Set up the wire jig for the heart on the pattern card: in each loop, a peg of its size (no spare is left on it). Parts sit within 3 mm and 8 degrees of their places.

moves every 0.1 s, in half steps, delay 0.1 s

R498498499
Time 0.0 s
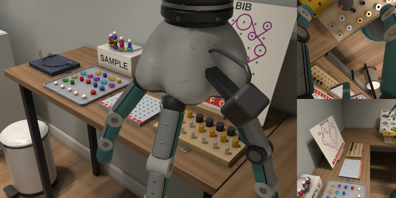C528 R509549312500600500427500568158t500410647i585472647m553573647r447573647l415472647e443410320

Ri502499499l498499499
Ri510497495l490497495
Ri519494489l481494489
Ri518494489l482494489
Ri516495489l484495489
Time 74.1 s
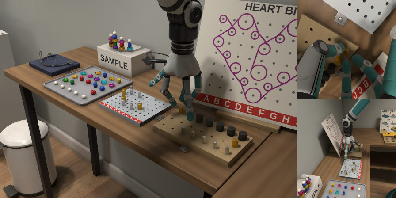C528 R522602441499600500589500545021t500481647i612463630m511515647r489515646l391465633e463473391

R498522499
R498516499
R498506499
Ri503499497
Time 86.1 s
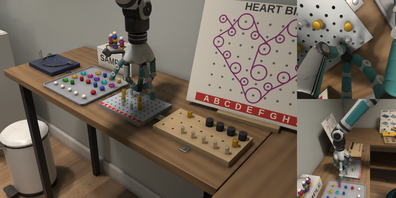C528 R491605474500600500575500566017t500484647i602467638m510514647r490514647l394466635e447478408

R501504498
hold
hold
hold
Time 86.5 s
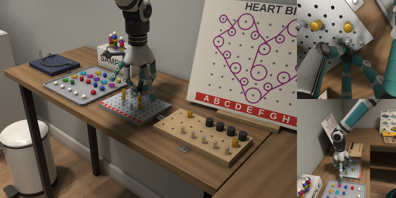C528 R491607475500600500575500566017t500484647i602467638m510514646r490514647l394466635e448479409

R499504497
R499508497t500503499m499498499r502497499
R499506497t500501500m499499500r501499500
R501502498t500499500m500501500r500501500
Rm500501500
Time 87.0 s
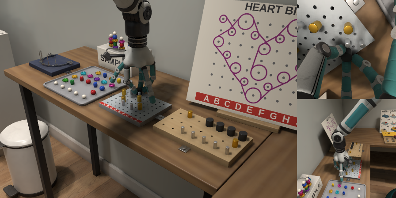C528 R491608475500600500575500566018t500484647i602467638m510514647r490514647l394466635e448480409

Rm501501500r499501500
Rt500499500m501501500r499501500
Rt500497500m502503500r498503500
R500486496t500495500
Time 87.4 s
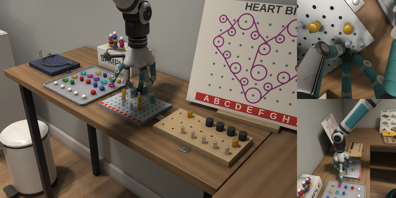C528 R491608475500600500575500566021t500483647i602467638m511516647r489515647l394466635e448480409

R503472493i503499498m501501500l499499499
R518464479500498500500i507498495l496499497
R537466461500496500500i508497494l495498495
R555478445500494500500t500499499i507497494m501501500r499501499
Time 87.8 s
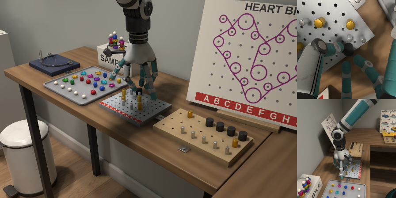C528 R492604473500600500574500567027t500478647i605466636m512517647r487518647l392465634e448476407

R567492433500492500500l496499496
R570498426500490500500i503499497l498499498
R572498427500492500500
R571498428500492500500
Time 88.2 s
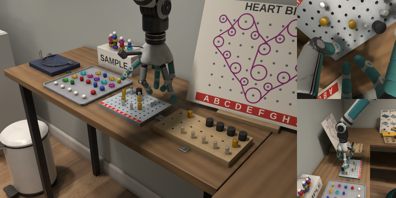C528 R506601459500600500570500571029t500477646i611464630m513518647r487518646l392465633e455473400

R569498428500492500500
R569498428500492500500l496499496
R571498428501492498500
R571498428499492497500l495499495
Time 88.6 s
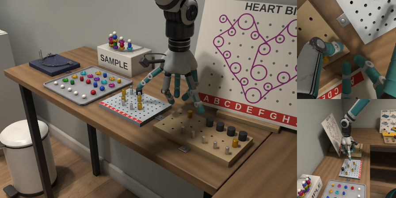C528 R522601444499600500566500576030t500477646i612463629m513518647r486519646l392465634e463473392

R568498429498492499500
R561502435500492500500
R552508446500494500500
R532514468
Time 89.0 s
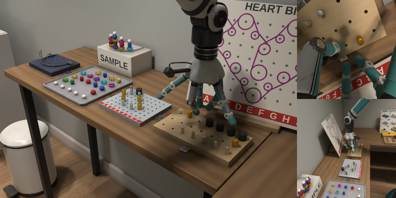C528 R537601428500600500561500580030t500477646i612463629m513518647r486519646l392465633e470475384

R510522487
R502522496
R498516499501498498500
R498506499
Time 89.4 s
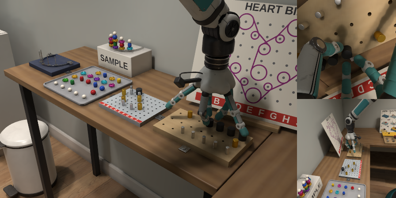C528 R541606424500600500560500580030t500477646i612463629m513518647r486519646l392465633e473480383

R498500499500500500500
hold
hold
hold
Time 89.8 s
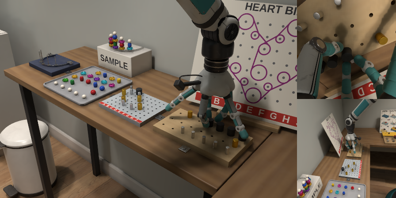C528 R541607424500600500559500581030t500477646i612463629m513518647r486519646l392465633e473480383

hold
hold
R498498499
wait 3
Rt500503500m498497500r502498500
Rt500504500m497496500r503496500
Rt500504500m497495500
R498498499t500504500m497495500r503496500
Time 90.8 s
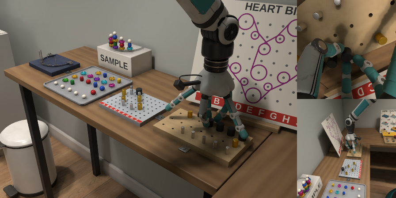C528 R541607424500600500559500581024t500480646i612463629m511516647r488516647l392465633e473480383

Rt500504500m497495500r503496500
Rt500504500m497495499r503496500
Rt500501499m499498498r501499499
Rt500503498i497501503m498497497r502498498l497499497
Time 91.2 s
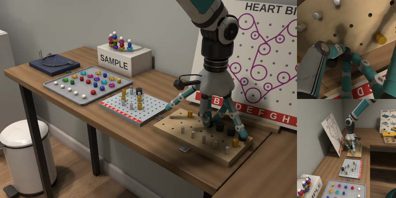C528 R541607424500600500559500581017t500483647i612463629m509513648r490513647l392465633e473480383

R498490499i495502504l499499499
R498476499i494502505l501500500
R487462505i494502505m498497499r501498499
R468454514
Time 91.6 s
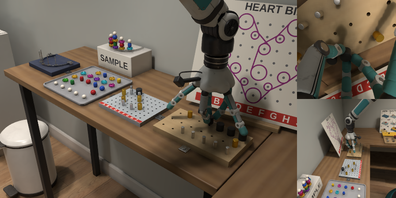C528 R541604425500600500559500581017t500482647i607465634m509512647r490513646l394466635e473479383

R447458527i496501503l498499499
R429474537
R420490543
R417496544t500504498i498501501l500500499
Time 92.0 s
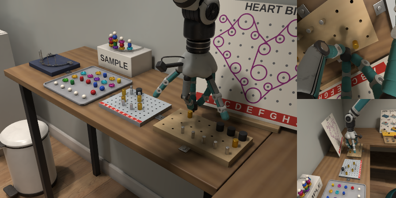C528 R528597432500600500559500581017t500482647i603466637m509512647r490513646l394465636e466469385

R418498543l502501501
R418498543l503501502
R418498543l503501502
R418498543
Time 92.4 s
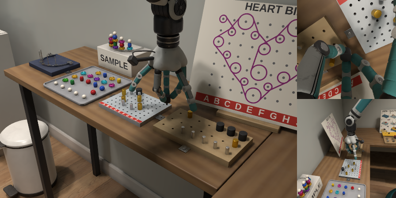C528 R510597442500600500559500581017t500483646i601467638m509512647r490513647l396466636e457464390

R418502543
R418510543
R427518538
R443526530
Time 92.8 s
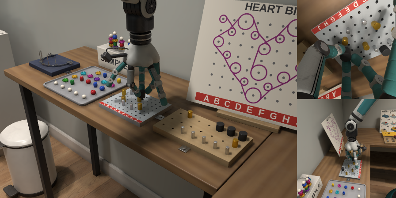C528 R494598451500600500559500581017t500483646i601467638m509512647r490513647l398467637e449461396

R464528517
R485522504
R498512499
R501504498
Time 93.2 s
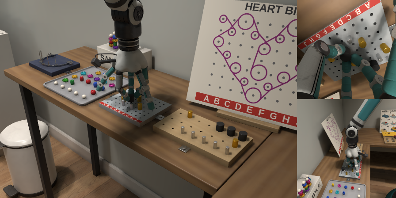C528 R485604455500600500559500581017t500483646i601467638m509512647r490513647l398467638e446464401

hold
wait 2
R501500498
hold
R501504498
